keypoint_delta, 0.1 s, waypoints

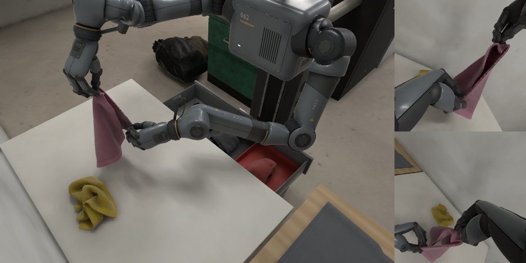R -275 492 599, 8 99 12, -54 14 -83, 0, tips 15 49 119, 24 53 123, 6 59 126, -13 50 121. L -214 668 618, -75 33 57, 61 0 80, 0, tips 16 -38 125, 24 -51 125, 6 -51 126, -13 -48 121. Base. Camera 953, 0 74 67, 100 0 0

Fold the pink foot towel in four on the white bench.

R502503502497501493496500494t506519490i499486493m500488494r500500500 L509487483507519499507518499t506464483i498521490m500513493r499500500 B500500500
